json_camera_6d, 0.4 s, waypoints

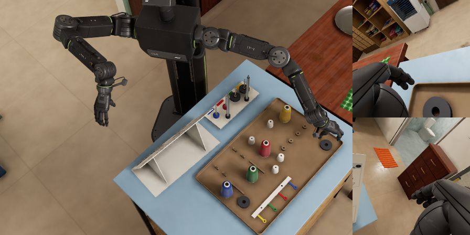R -281 -12 1685, 11 53 84, -29 83 -48, 81, tips 13 -10 103, 18 89 104, 3 90 105, -11 90 102, -24 88 86. L 711 94 1850, 10 53 84, -99 -2 13, 69, tips 13 1 105, 20 -79 106, 6 -80 105, -8 -34 55, -18 -33 50. Base. Camera 1763, -11 -53 -84
{"right": {"position": [-0.281, -0.012, 1.685], "rotation": [0.952, 0.191, -0.238, -0.286, 0.829, -0.481], "gripper": 0.081, "thumb": [0.013, -0.010, 0.103], "index": [0.018, 0.089, 0.104], "middle": [0.003, 0.090, 0.105], "ring": [-0.011, 0.090, 0.102], "little": [-0.024, 0.088, 0.086]}, "left": {"position": [0.711, 0.094, 1.850], "rotation": [-0.089, 0.849, -0.521, -0.991, -0.022, 0.134], "gripper": 0.069, "thumb": [0.013, 0.001, 0.105], "index": [0.020, -0.079, 0.106], "middle": [0.006, -0.080, 0.105], "ring": [-0.008, -0.034, 0.055], "little": [-0.018, -0.033, 0.050]}, "base": [0.000, 0.000, 0.000]}

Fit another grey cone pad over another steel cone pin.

{"right": {"position": [-0.281, -0.012, 1.685], "rotation": [0.952, 0.191, -0.237, -0.286, 0.829, -0.480], "gripper": 0.081, "thumb": [0.013, -0.010, 0.103], "index": [0.018, 0.089, 0.104], "middle": [0.003, 0.090, 0.105], "ring": [-0.011, 0.090, 0.102], "little": [-0.024, 0.088, 0.086]}, "left": {"position": [0.719, 0.129, 1.902], "rotation": [-0.090, 0.849, -0.520, -0.990, -0.021, 0.137], "gripper": 0.069, "thumb": [0.012, 0.001, 0.104], "index": [0.020, -0.080, 0.106], "middle": [0.005, -0.081, 0.105], "ring": [-0.009, -0.034, 0.055], "little": [-0.018, -0.033, 0.049]}, "base": [0.000, 0.000, 0.000]}
